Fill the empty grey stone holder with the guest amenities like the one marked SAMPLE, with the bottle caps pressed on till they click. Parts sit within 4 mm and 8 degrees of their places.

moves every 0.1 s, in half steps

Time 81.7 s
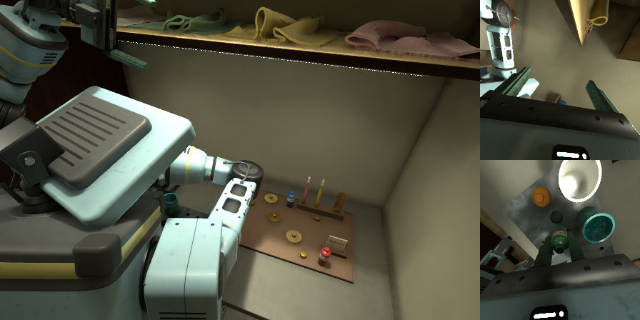C534 R427661406499600499561501579029e503618396 L453523390592532478532405496110e357565388

R474528519
R493516509502498500500
hold
R500500500500500500500
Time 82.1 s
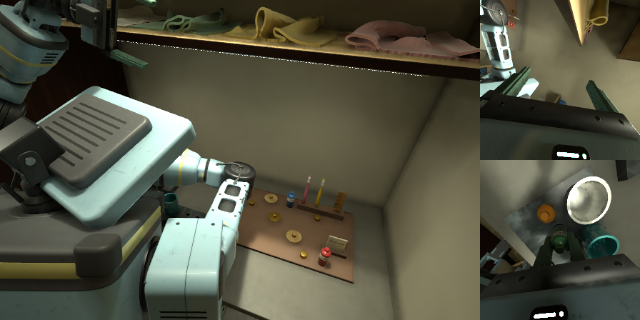C534 R424665409498600500559501581029e500620397 L453523390592532478532405496110e357565388

hold
hold
R502504498
R502508496
R502510498
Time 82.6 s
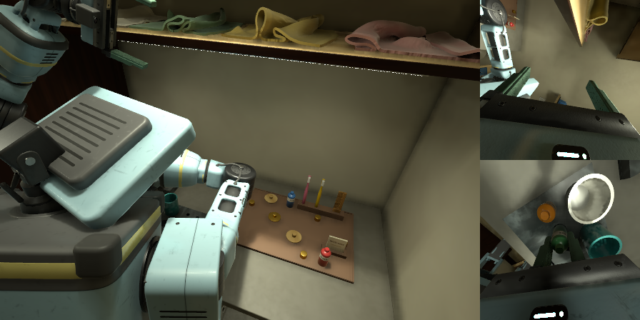C534 R424666408498600500559501581029e500620397 L453523390592532478532405496110e357565388

R500510500
R500510500
R500510500
R500510500500500502500
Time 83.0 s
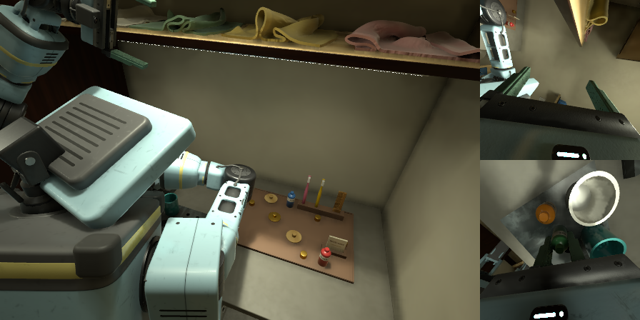C534 R424668408498600500559501581029e500622396 L453523390592532478532405496110e357565388

R500512500
R500512500
R500512500
R500510500
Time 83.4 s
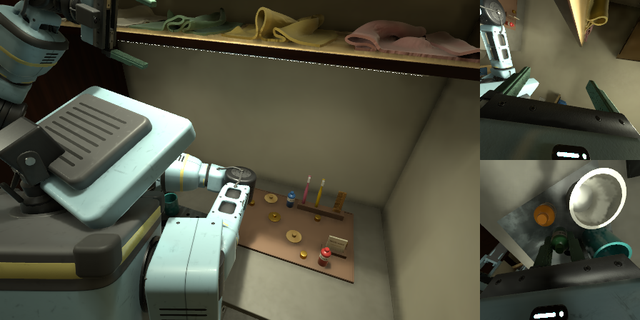C534 R424671408498600500559502581029e501623396 L453523390592532478532405496110e357565388

R500510500
hold
R500502500
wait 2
R500502500500500500510
